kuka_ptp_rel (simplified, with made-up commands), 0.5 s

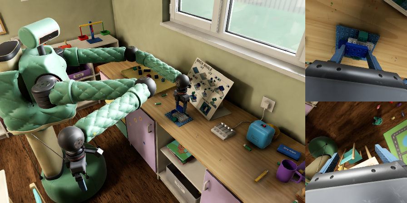R joints 94 13 78 124 81 97 43, 259 -764 958, 0 0 -100, 0 -100 0, 110. L joints 89 -1 -93 64 90 -86 86, 864 -248 796, 0 0 -100, 35 -94 0, 62. Torso joints 508. Camera 420 -1374 1712, 18 79 -58, 97 -24 -3

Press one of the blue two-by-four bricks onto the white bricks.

L: PTP_REL {A1 -0.91, A2 -0.02, A3 -0.25, A4 -0.18, A5 -0.69, A6 0.60, A7 -0.10}
L: GRIP(52.7)
